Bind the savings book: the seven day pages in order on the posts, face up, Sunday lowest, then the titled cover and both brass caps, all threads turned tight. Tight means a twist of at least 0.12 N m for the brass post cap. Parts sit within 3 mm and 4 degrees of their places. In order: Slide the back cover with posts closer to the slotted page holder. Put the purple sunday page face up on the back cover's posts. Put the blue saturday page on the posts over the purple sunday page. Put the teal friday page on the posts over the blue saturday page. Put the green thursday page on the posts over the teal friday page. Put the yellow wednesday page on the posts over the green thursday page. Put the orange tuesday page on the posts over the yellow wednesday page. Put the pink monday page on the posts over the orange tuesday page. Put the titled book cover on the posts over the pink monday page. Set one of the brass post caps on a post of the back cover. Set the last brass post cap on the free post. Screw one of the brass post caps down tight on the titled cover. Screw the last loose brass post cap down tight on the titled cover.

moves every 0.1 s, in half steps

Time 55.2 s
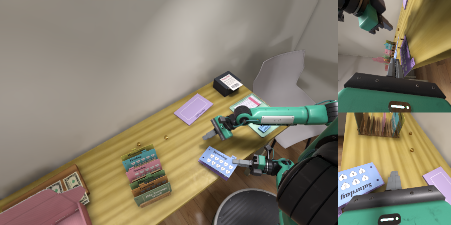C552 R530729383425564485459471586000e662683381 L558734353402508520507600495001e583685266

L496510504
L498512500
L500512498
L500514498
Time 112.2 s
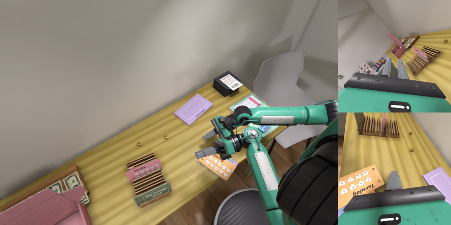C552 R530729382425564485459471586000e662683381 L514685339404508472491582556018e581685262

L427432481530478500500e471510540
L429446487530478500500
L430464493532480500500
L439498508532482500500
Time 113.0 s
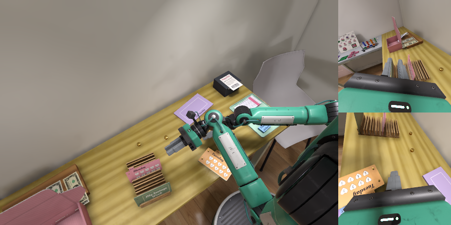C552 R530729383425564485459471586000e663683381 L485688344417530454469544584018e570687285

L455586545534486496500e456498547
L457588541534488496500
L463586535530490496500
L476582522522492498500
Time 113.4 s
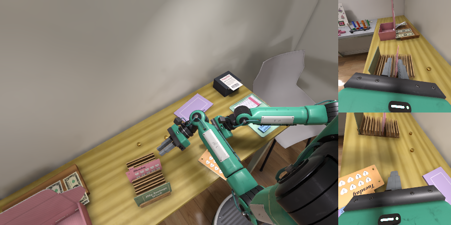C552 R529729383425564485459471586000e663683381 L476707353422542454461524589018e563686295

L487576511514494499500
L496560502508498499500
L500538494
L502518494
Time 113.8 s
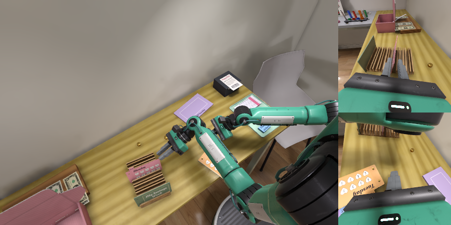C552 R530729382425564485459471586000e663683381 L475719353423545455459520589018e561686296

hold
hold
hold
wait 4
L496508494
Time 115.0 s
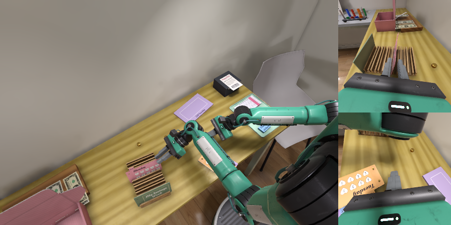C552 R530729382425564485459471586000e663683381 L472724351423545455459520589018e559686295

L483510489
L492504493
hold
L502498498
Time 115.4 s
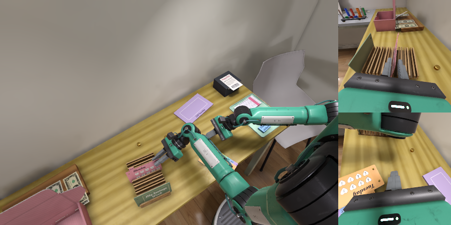C552 R530729382425564485459471586000e663683381 L469725349423545455459520589018e558686294

L502498498500500500482
hold
hold
hold
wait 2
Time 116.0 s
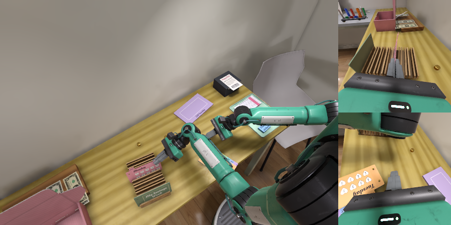C552 R530729382425564485459471586000e663683381 L469725349423545455459520589001e558686294

L500490500
L500476502
L500456502
L500434502
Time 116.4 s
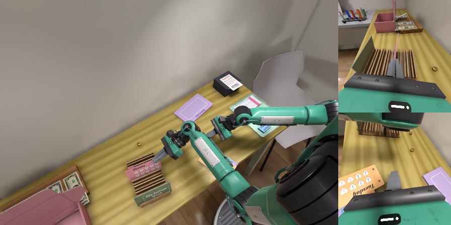C552 R529729382425564485459471586000e663683381 L469720350423545455459520589001e558686294

L500414498
L502402494
L511396489494502500500
L519396485488506499500
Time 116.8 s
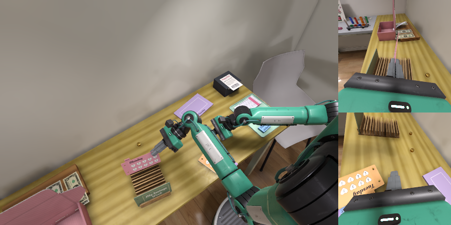C552 R529729382425564485459471586000e663683381 L470700349423545455461522589001e560686294

L530402480482508497500
L538406479474512496500
L544410477468514494500
L548416477466516494500
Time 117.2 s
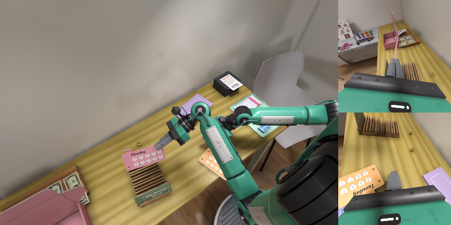C552 R530729382425564485459471586000e663683381 L478679345420540455470539587001e562687292

L556428480466518494500
L561446482468518496500
L573474491472520498500
L584502498474522498500
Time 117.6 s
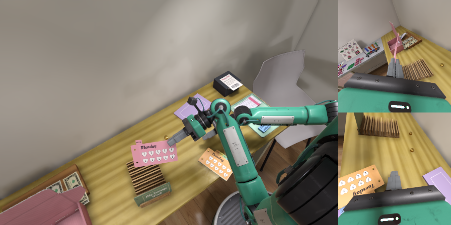C552 R530729382425564485459471586000e663683381 L492668343415533459485559579001e567688285

L594522503476526498500
L600534505478526500500e562494442
L600540507478526500500
L600542509478526498500
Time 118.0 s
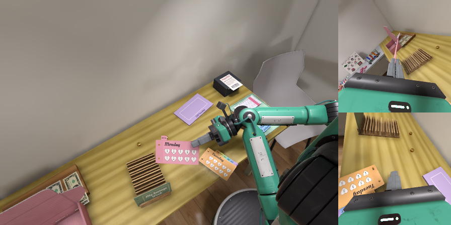C552 R530729382425564485459471586000e663683381 L513675344408527471500573568001e579687272

L594544509478524500500
L588550506478524502500
L576560504476524502500e529488458
L566568503474524504500e523490464
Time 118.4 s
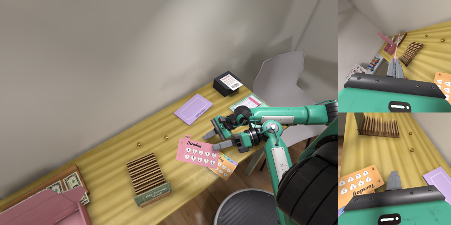C552 R530729383425564485459471586000e662683381 L531684346404523483510583555001e586684262

L560572502471524506500
L556574502471522508500
L554576502471522508500
L554578502471522508500
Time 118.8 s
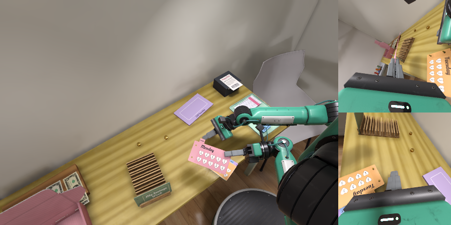C552 R530729382425564485459471586000e662683381 L546703347401514498513594531001e588683257

L556578502471522508500
L556578502471524508500
L552576504471522506500
L546572503475520506500
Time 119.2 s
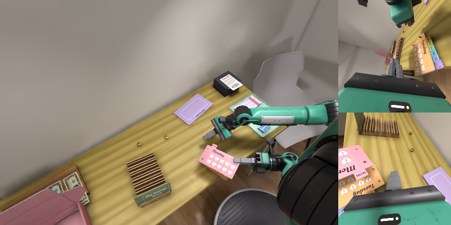C552 R530729382425564485459471586000e662683381 L558720347401509512510599507001e588683257

L534562506482516505500
L520550505486510503500
L508532507492506501500
L500518504
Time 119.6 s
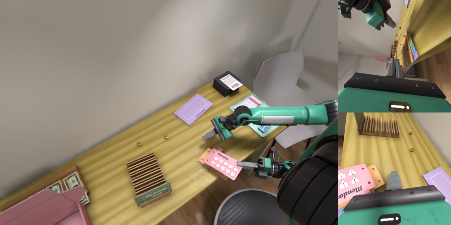C552 R530729383425564485459471586000e662683381 L563732349402507520506600495001e588684261

hold
L498500498
hold
hold
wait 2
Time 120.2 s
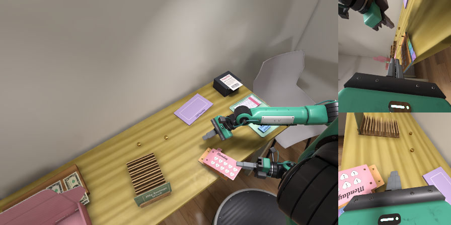C552 R530729382425564485459471586000e662683381 L562733349402508520507600495001e588684262

hold
L494500504
L487502509
L483502515
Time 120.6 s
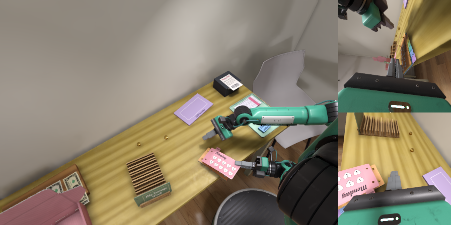C552 R530729382425564485459471586000e662683381 L561733351402508520507600495001e587684263

L479502517500498500500
L483504513
L494508506
L498510502e487504511
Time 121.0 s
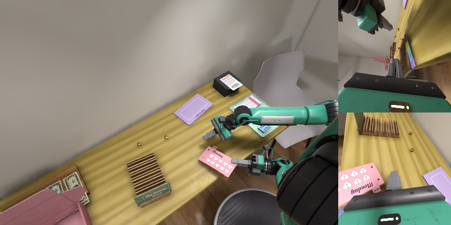C552 R530729383425564485459471586000e662683381 L558735353402508519507600494001e586685266

L500512500e481504513
L500510498
L500508496
hold
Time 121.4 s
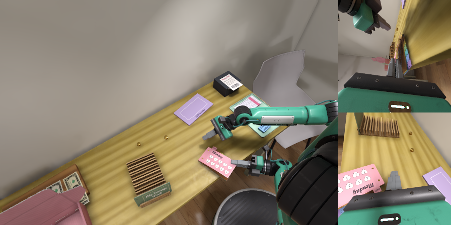C552 R530729383425564485459471586000e662683381 L558737353402508519507600494001e584685268

L500500498
hold
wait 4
L500502498
L500504500500500500511
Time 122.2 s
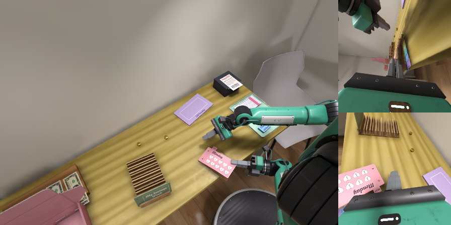C552 R530729382425564485459471586000e662683381 L558737353402508519507600494001e584685268

L500504500
hold
hold
hold
hold
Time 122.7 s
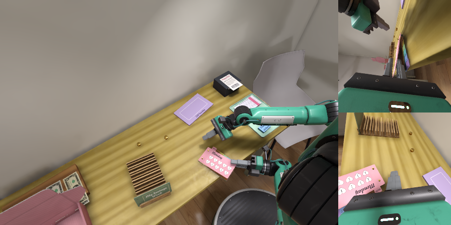C552 R530729383425564485459471586000e662683381 L558738353402508519507600494012e584685269

L511498489
L522496480
L528488470
L527478462502500500500
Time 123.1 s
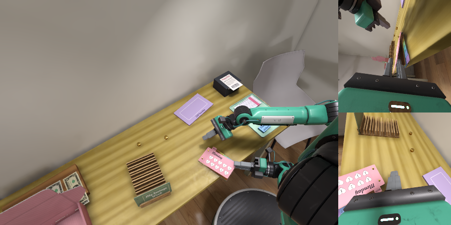C552 R530729383425564485459471586000e662683381 L561737351402508520507600494012e585685265

L511460457504498500500
L491444457506496498506
L471436460514492499500
L455436463522488500500
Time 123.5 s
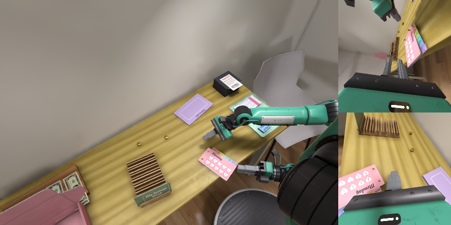C552 R530729382425564485459471586000e662683381 L560726341402508517508600501018e585683253

L444440466528484498500e493492459
L438444465532480496500e507488462
L438448465532480498500e502492470
L438448465532480498500
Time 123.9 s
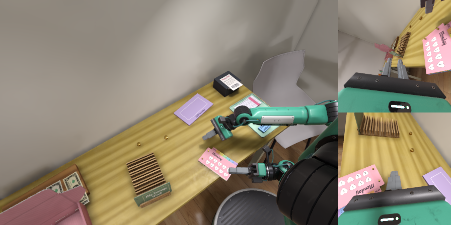C552 R530729382425564485459471586000e662683381 L549715335401508507509597522018e584681244

L438448467532482498500
L440446474532482498500
L441442488532480498500
L446436504532480498500
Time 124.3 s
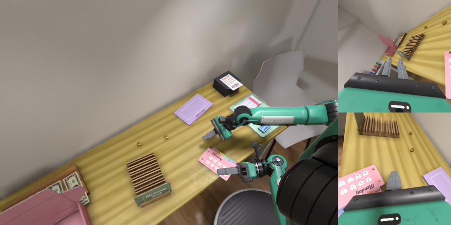C552 R529729382425564485459471586000e662683381 L534701329401510493506587549018e581681242

L450430520532478498500
L454424531532478500500e517512563
L453424535532480500500e533508575
L454432533532480500500
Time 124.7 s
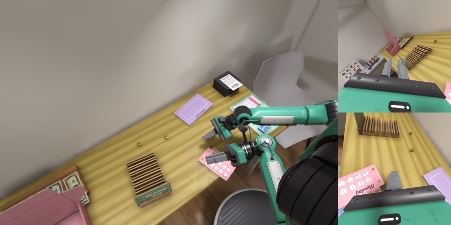C552 R529729383425564485459471586000e662683381 L523686336403515480497572569018e585683254

L452456521532478498500
L449486508530480498500
L448516492530480498500
L447540480532480496500
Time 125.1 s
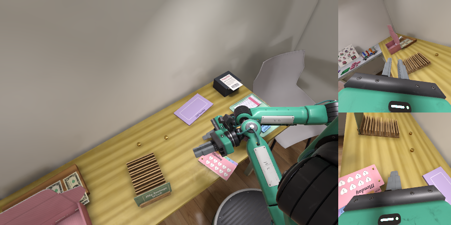C552 R530729383425564485459471586000e663683381 L511682338408522469485554583018e584685266

L448554474532480496500
L448558472530480496500
L448558472530480496500
L448558474532480496500
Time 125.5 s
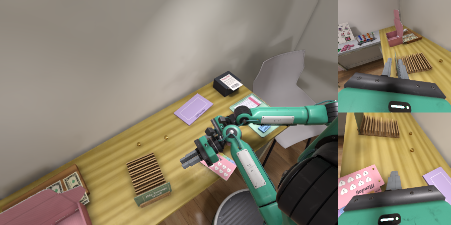C552 R530729382425564485459471586000e663683381 L499694332414533461472533590018e581686268

L450560476530482496500
L456564477528484496500e468506498
L465566479522486496500e469504492
L477566482514490497500e482502495
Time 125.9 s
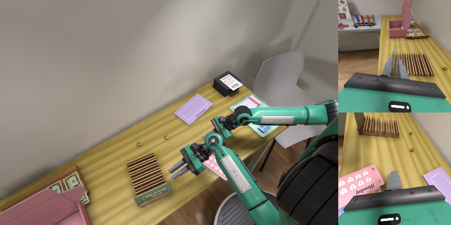C552 R530729382425564485459471586000e663683381 L489709328420543458461515591018e575687268

L491558487508496499500
L501544492
L502522496
hold
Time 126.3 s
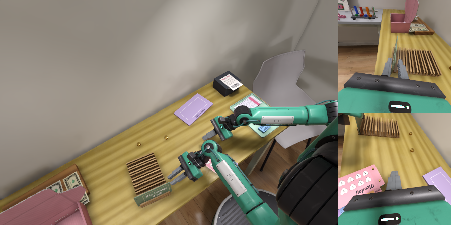C552 R530729382425564485459471586000e663683381 L488719326421545458459512590018e575687267

hold
hold
hold
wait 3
L496508496
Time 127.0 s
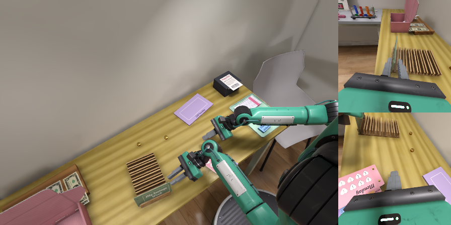C552 R530729382425564485459471586000e663683381 L488719326421545458459512590018e575687267

L489518491
L481522487
L477522484
L479518486
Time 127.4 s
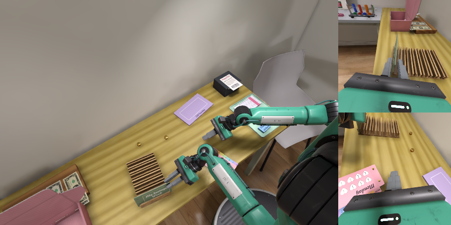C552 R529729382425564485459471586000e663683381 L483724323421545458459512590018e572688266

L483510489
L492504493
hold
hold
L502498498500500500482
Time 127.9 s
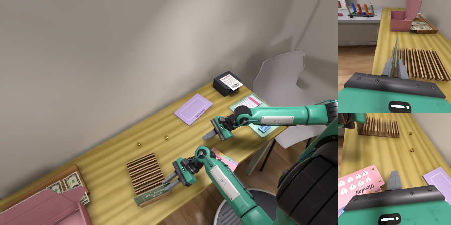C552 R530729382425564485459471586000e663683381 L482725322421545458459512590018e571688265

hold
hold
hold
hold
hold
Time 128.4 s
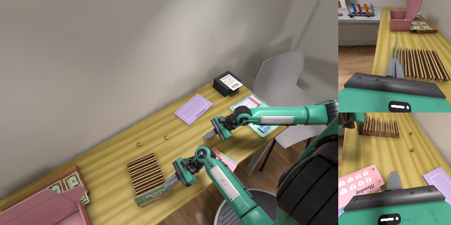C552 R529729382425564485459471586000e663683381 L482725322421545458459512590002e571688265

L500488500
L500476502
L500456504
L498434506
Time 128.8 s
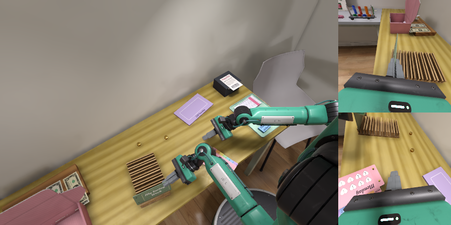C552 R529729382425564485459471586000e663683381 L481718323422546458459512590002e571688265

L497414508
L497402510
L501402518494504500500
L506410529488508499500
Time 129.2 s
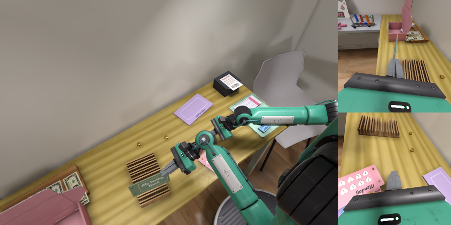C552 R530729382425564485459471586000e663683381 L481698327421545459461515591002e570688269

L513422541482514497500
L518434551476520494500
L524440558474522494500
L526446560472524494500
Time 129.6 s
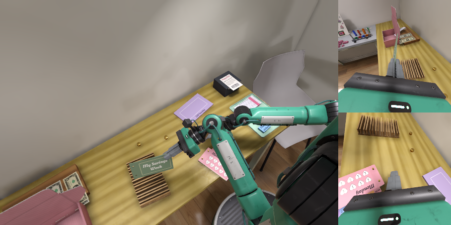C552 R529729382425564485459471586000e663683381 L485683339417542463476533591002e567688277

L526448558472524494500
L528452554472524494500
L537466541470522496500
L546486523470520498500
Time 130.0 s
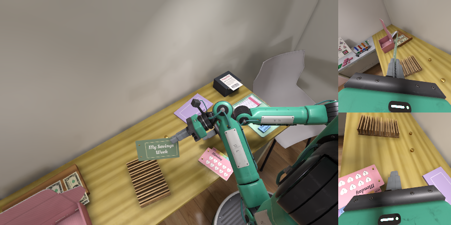C552 R529729383425564485459471586000e663683381 L493675350413538469494554584002e566688284

L560508502470520502500
L569526485469520506500e540500447
L576538475468520506500e559496438
L578542474468518506500e549492435
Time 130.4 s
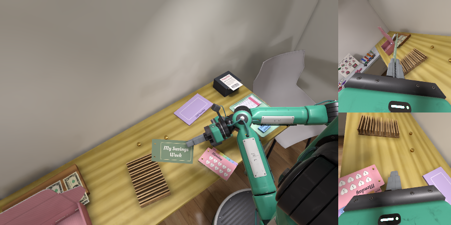C552 R530729382425564485459471586000e663683381 L506680348408530474503571571002e574688274

L578544474469518508500
L578546474469518508500
L576548477468518506500
L575552485469520506500e549484457
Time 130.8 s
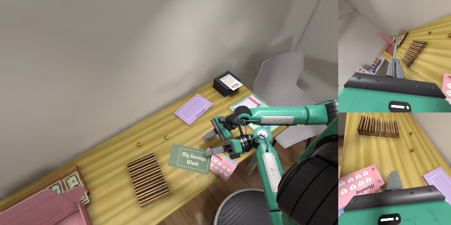C552 R530729382425564485459471586000e663682381 L525692342403518483508587548002e580685260

L572558497471522506500e548484467
L576566506470524504500
L572568509472524504500
L571572511472524504500
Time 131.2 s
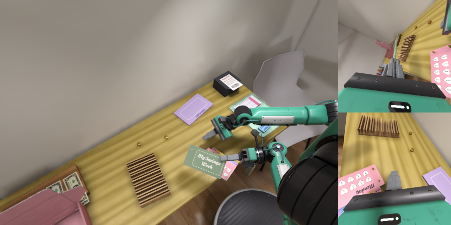C552 R530729383425564485459471586000e662683381 L542707344401512498511596525002e588683255

L571572511472524504500
L573572511472524502500
L569570511474524502500
L561568512476522502500
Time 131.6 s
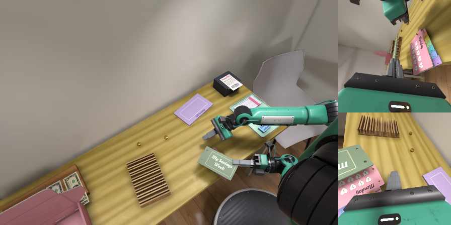C552 R530729382425564485459471586000e662683381 L557723346401510514511599502002e590682256

L545560513482516503500
L529548510486512501500e486508525
L512532507
L498518504498502500500
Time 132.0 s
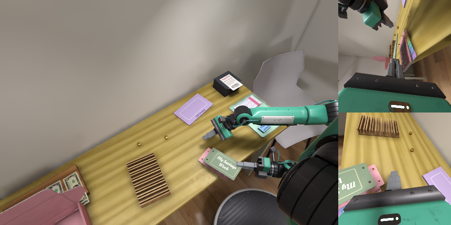C552 R530729383425564485459471586000e662683381 L563733349403511520510599493002e589683260

L498508502
hold
hold
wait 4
L496500502
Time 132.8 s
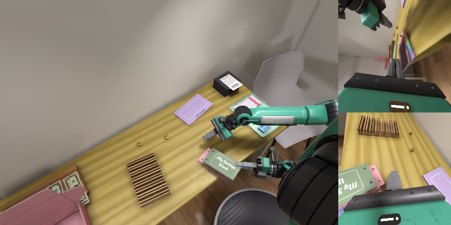C552 R530729382425564485459471586000e662683381 L562733349403511520510599493002e588683261

L489502507
L483504515
L483506519e480508521
L485506513e480508521
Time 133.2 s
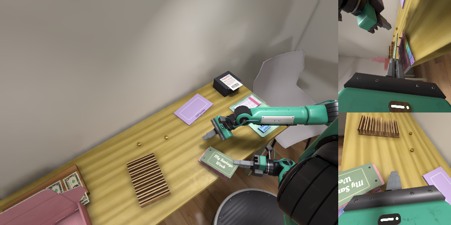C552 R530729382425564485459471586000e662683381 L559735352403511520510599493002e586684264

L492506505e489504513
L498508502
L500510498
L500510498
